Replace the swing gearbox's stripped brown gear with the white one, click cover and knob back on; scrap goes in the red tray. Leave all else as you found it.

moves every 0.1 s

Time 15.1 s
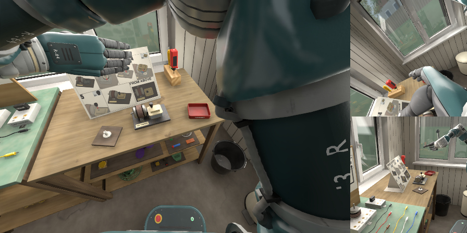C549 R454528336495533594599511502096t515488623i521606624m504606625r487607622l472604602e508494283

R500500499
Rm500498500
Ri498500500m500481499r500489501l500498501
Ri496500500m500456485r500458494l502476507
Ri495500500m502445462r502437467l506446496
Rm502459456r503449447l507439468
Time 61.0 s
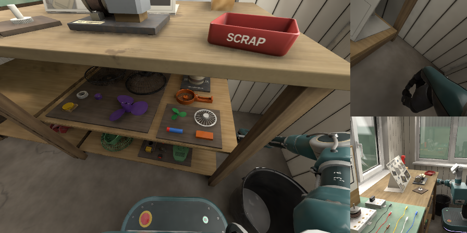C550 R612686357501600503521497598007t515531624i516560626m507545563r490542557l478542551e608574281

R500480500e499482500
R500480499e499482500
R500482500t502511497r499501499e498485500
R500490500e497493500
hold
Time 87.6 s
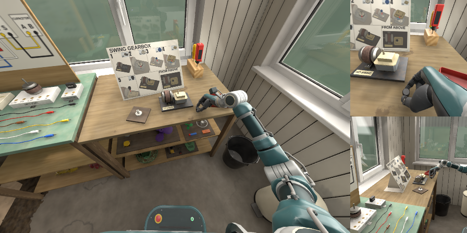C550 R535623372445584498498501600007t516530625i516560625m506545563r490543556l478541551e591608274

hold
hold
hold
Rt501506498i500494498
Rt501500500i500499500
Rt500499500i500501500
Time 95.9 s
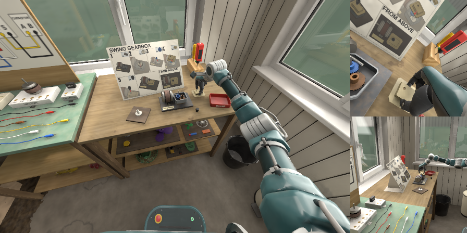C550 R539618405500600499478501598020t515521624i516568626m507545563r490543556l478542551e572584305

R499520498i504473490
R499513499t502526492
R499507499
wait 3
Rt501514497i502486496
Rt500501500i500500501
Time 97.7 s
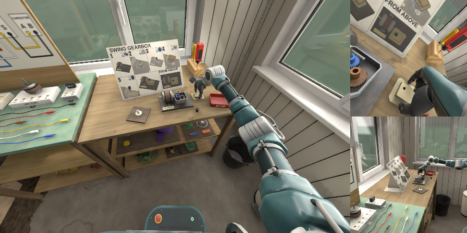C550 R539622405500600499478501598033t515514624i515580625m506543573r490541564l479540557e571587304

R499474498501504503500t501515498i501486498m500501500r500500501l500500501
R498472497502510506500t502524496i502477496m500500497r500500497l500500498
R497472496503514508500t500501500i500498500m500500501r500499501l500500501
R496474495503515509500t499490502i499510502m500500502r500500502
R494478493502514509500i498513502r500500502l500500502
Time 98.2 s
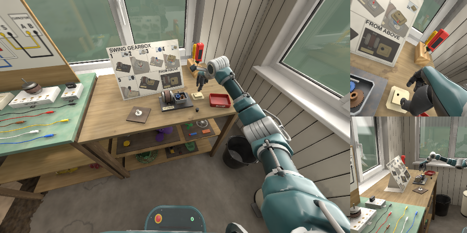C550 R538608403487599505499495600022t515521624i516573625m506544574r490540566l478539559e575586303

R491481491502514509500r500500501
R488483490502515509500t500498500
R487485488503515509500e502505497
R485488486503514509500
R483491485502514509500
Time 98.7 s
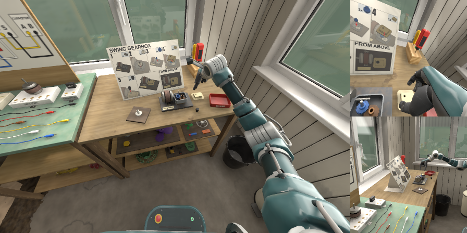C550 R531600398473595516527492596027t515518625i515576625m506544574r490540566l478539559e576590301

R480494484502514509500
R478497482502514509500
R477499480502514509500
R477499480502514508500
R478500482502513508500
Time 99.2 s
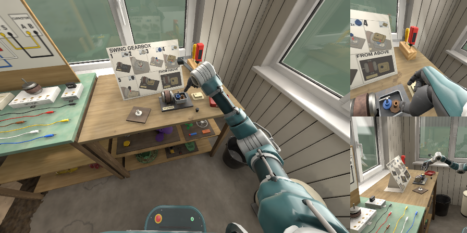C550 R519599389463589528553494585027t515518625i515576625m506544574r490540566l478539559e572598298

R481500485502511507500
R486500488501508505500
R491500492500505502500
R495500496500502501500
R498500498
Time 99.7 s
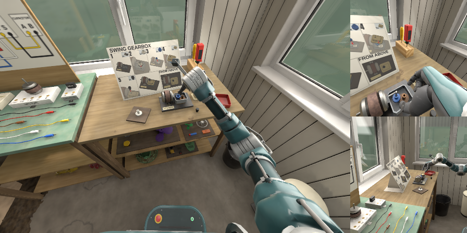C550 R514599385461586534562497579027t515518625i515576625m506544574r490540566l478539559e567602297

hold
hold
R495507502t500506500i500495500
R491515505
R490520507t500506500i500495500
R490520507t500505500i500495500e495504499
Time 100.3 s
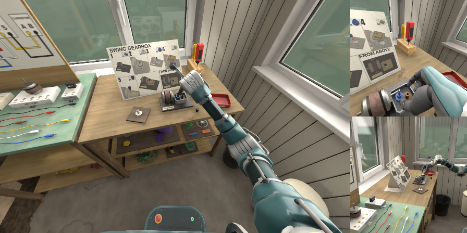C550 R511605387461586534562497579020t515523625i515572625m506544574r490540566l478539559e565604297

R491517506t500505500i500495500
R492514505t500505500i500495500
R494510503t500505500i500495500
R496507502t500505500i500495500
Rt500505500i500495500
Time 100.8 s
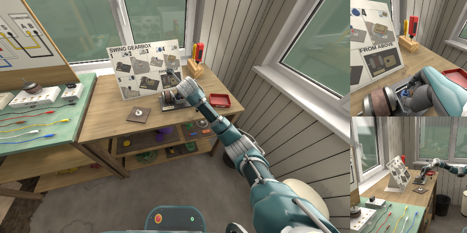C550 R508612390461586534562497579009t515530625i515565626m506544574r490540566l478539559e563605297

Rt500505500i501495500
Rt500505500i501495500
Rt500500499i501495500
Rt500502499i500498500
Rt500507498i500495498r500500499
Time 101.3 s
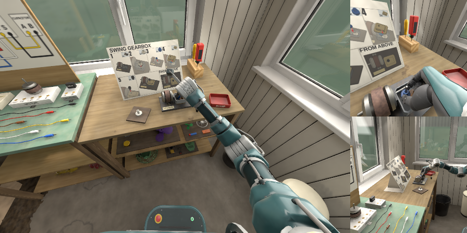C550 R508612390461586534562497579004t515533625i516559626m506544574r490540566l478539559e563605296

Rt501512497i501492497m500500497r500500497l501500498
Rt501514496i501489496
Rm500500497r500500497l501501497
R499499499m500500497r500500497
R499495499t502512496i502490496m500500497l500500498
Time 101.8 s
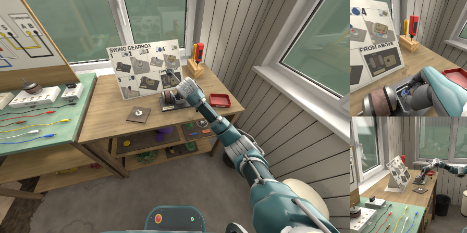C550 R508612390461586534562497579001t515535624i516558625m506544571r491540562l479540556e562605297

R499489499m500500497r500500497l500500498
R499481499
R499476500m500500497r500500497l500501498
R500472500
R500472500m500500497r499501498l500501498
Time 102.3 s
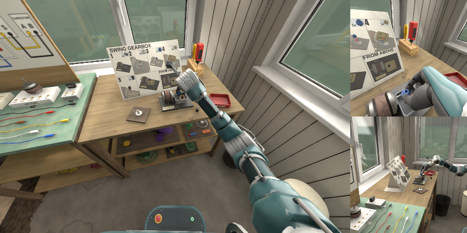C550 R508602390461586534562497579001t515535624i516558625m506544566r491540558l479541553e562601300

R499476499e500487508
R499482499i501490497m500500497l500501498
R500491499m500501498r500501499
hold
hold
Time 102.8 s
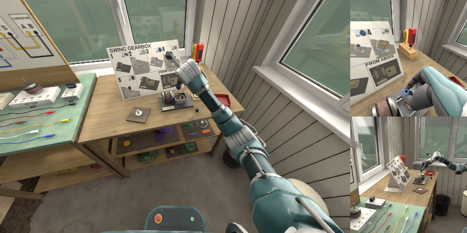C550 R508595390461586534562497579001t515535624i516559625m507545563r490542556l478542551e561597302

Rr500502499
R499500497
R502499489
R507499478
R511499465501500499500
R514501455
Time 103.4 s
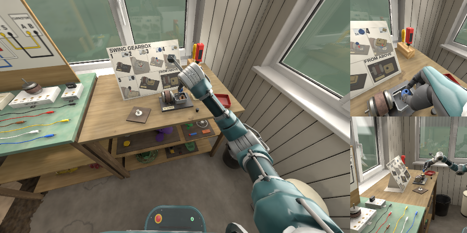C550 R511595381461586534562496579001t515535624i516559625m507545563r490543556l478542551e566601298

R514507454e525515478
R513515458500500499500e525515476
R509525469
R504532481
R501537491
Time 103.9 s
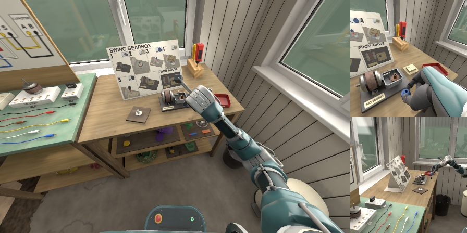C549 R516604363462586535562495578001t515535624i516559625m507545563r490543556l478542551e576610286

R500537496
R500530498
R499523499e504505490
R499516499
R499510499
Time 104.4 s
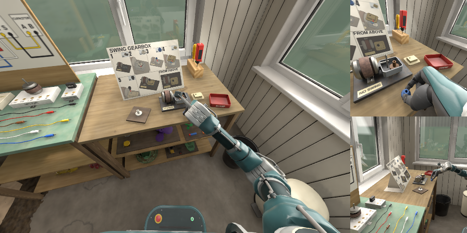C550 R517620362463586535562495579001t515535624i516559625m507545563r490543556l478542551e579615278

R499504499
hold
hold
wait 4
Rt502506498i501494498
Rt500501500i500499500
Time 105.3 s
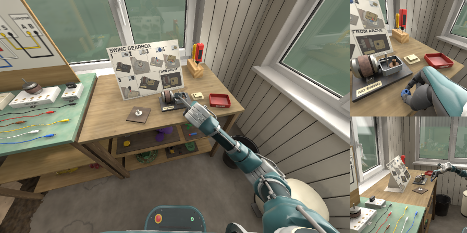C550 R517621362463586535562495579002t515535624i516559625m507545563r490543556l478542551e579615278

Rt500499500i500501500
Rt500498500i500502500
Rt500498500i500502500
Rt500497500i499503500
Rm500500501r500499501l500500501
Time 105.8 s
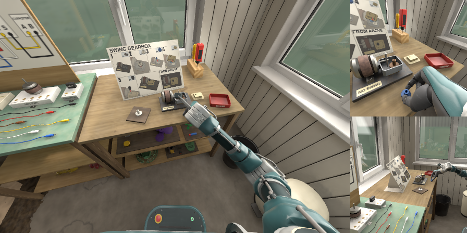C550 R517621362463586535562495579006t514532624i516562626m507545563r490543556l478542551e579615278

Rt500498500m500498504r500498504l500498504
Ri500501500m500497505l500499503
Rt501499500m500499505r500499506l501498505
R500493499l500500503
R500483499m500500503r500500504l500500503
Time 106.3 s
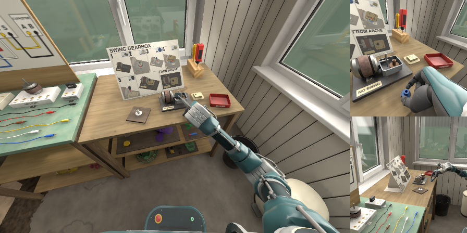C550 R517620362463586535562495579008t515530624i515564626m507543569r490541562l478540556e579615278

R499471503m500500502l500500502
R500460508m500500502r500500502
R501459516499500501500m500500502e494480526
R503466528r500499501l500500501
R505478535m499500502r500499501
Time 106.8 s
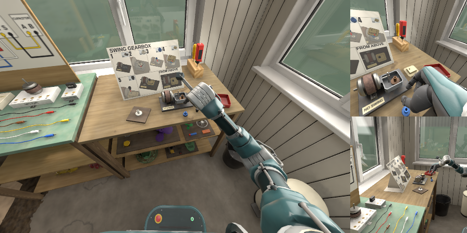C550 R518602370462586534562496579008t515530624i515564626m507543572r490541565l478540558e575607289

R504489534m499500502
R503495528500500500500l501499501
R502498519m500501502
R501499510
R500500504
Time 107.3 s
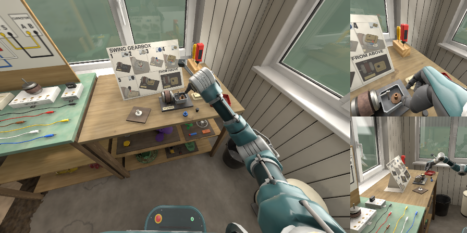C550 R520599383461586533562497579009t515530624i515564626m506543574r490540566l479539560e572602295

hold
hold
hold
R495510502
R490521506
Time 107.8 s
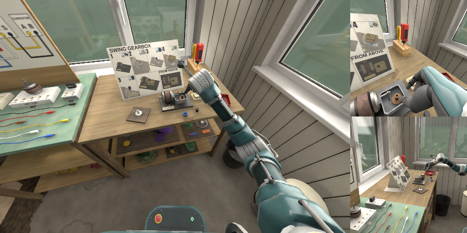C550 R519602384461586534562497579009t515530624i515564626m506544574r490540566l479539560e571603295

R487526509e493507498
R487525508e493506499
R490520506
R493513504
R496505502
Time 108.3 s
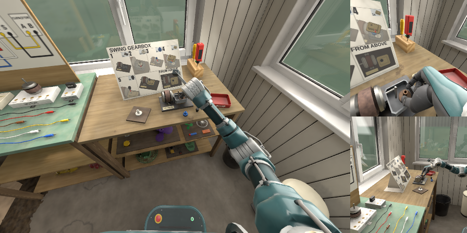C550 R514612388462586534562497579009t515530624i515564626m506544574r490540566l479539560e568606294

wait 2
Rt500502500i500497500
Rt500505500i501494500
hold
Rt500504500i501494500
Rt499500500i500498500
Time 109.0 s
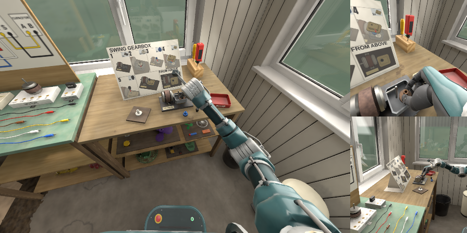C550 R514612388462586534562497579003t515534625i516559626m506544575r490540566l479539560e567606294

Rt500504499i500494498m500500499l500500499
Rt501509497i501491496m500500497r500500497l500500497
Rt502512496i502489496l501500497
Rm500500497r500500497
R500495499t501512497m500500497r500500497l501501497
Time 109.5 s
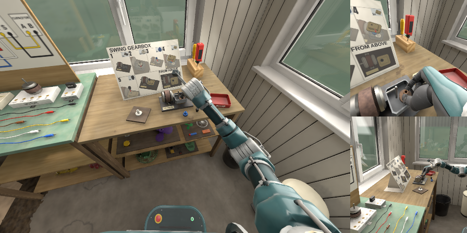C550 R514612388462586534562497579001t515535624i516557625m506544572r490540563l479539557e567606294

R500491499t501511497i501489496m500500497r500500497
R499489499t501510497m500500497r500500497
R499489500m500500497r500500497l500500498
R499486499
R500483499m500500497r500501498l500500498
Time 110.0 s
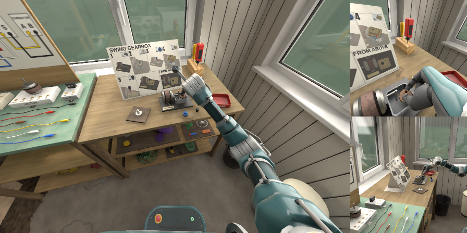C550 R514607388461586534562497579001t515535624i516557625m506544567r491540559l479540553e567604296

R501478499
R501475499m500500497r499501499l500501499
R500478499
R500484499t503511497m500501498r499501499l500501499
R500491499
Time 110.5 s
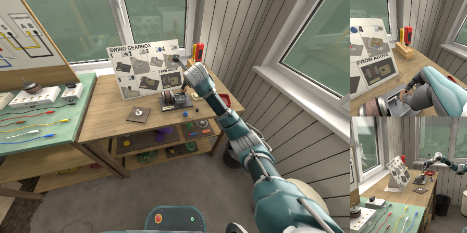C550 R515596388461586534562497579001t515535624i516557625m506544564r490541557l479541552e566599299

hold
Rr500502499l500501499
hold
R500500499
R509500499500502500500e507498498
R521499499500505500500e513498496
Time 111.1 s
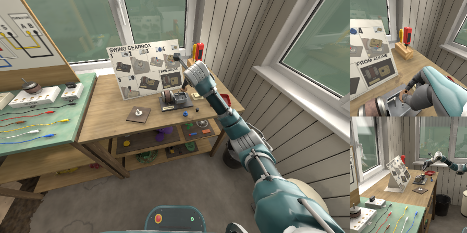C550 R516596388462586534563497578001t515535624i516557625m506545563r490543556l478542550e568599299

R534499500500509500500e517500493
R543500500500512500500e519501491
R549500501501513500500e520500490
R550500501501513500500e520500489
R550501501500513500500e519499489
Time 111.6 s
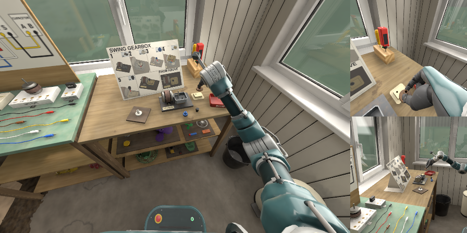C550 R540596389469585542577497563001t515535624i516557625m506545563r490543556l478542550e577599294

R549503500500513500500e517500489
R545511500500512500500e516503487
R540519500500509500500e515505486
R533523501
R525526500
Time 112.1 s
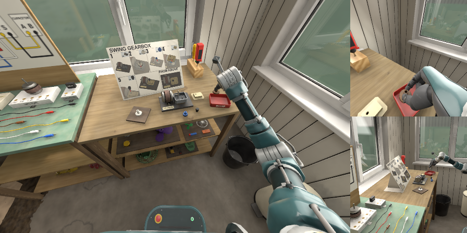C550 R564603390476585547587498549001t515535624i516557625m506545563r490543556l478542550e586601287

R516522499500501500500
R509514499
R503507500
hold
hold
